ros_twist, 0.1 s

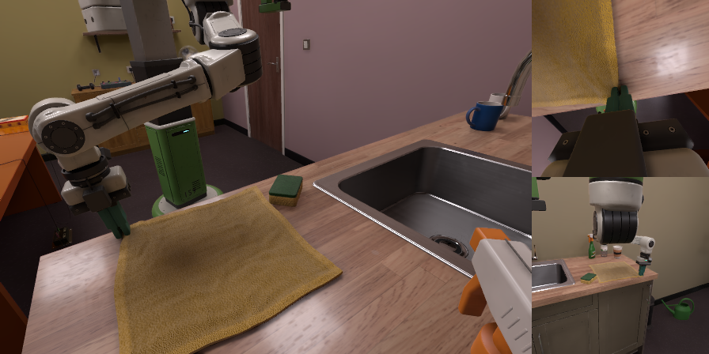R 576 -471 926, 4 11 -99, -35 -93 -12, 5. Camera 1087 -566 1251, -62 63 -46, 73 69 -5

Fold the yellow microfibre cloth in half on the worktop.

twist: {linear: {x: 0.000, y: 0.000, z: 0.000}, angular: {x: 0.00, y: 0.00, z: 0.00}}
gripper: {position: 0.006}
